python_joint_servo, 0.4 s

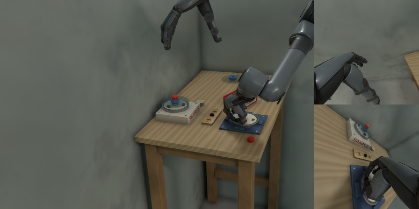R joints 18 22 -57 74 -1 -96 118, 456 -220 20, -18 -12 -98, 39 -92 5, 1, tips 17 34 107, 25 58 109, 6 45 64, -14 43 56. L joints 87 56 -91 111 54 -65 86, 620 63 394, 0 0 -100, -100 0 0, 96, tips 17 13 122, 29 -106 123, 6 -107 125, -18 -107 121. Torso joints 836. Base. Camera 687 915 612, 3 -91 -41, -100 0 -9
right.servo_j([0.306, 0.380, -1.002, 1.284, -0.019, -1.674, 2.054])
right.gripper.move(0.001)
right.move_thumb(0.017, 0.034, 0.107)
right.move_index(0.025, 0.058, 0.109)
right.move_middle(0.006, 0.045, 0.064)
right.move_ring(-0.014, 0.043, 0.056)
left.servo_j([1.525, 0.983, -1.582, 1.940, 0.937, -1.129, 1.502])
left.gripper.move(0.096)
left.move_thumb(0.017, 0.013, 0.122)
left.move_index(0.029, -0.106, 0.123)
left.move_middle(0.006, -0.107, 0.125)
left.move_ring(-0.018, -0.107, 0.121)
torso.move(0.836)
base.move(0.000, 0.000, 0.000)

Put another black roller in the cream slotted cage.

right.servo_j([0.295, 0.406, -1.014, 1.318, -0.018, -1.652, 2.086])
right.gripper.move(0.007)
right.move_thumb(0.017, 0.030, 0.107)
right.move_index(0.025, 0.062, 0.109)
right.move_ring(-0.013, 0.043, 0.056)
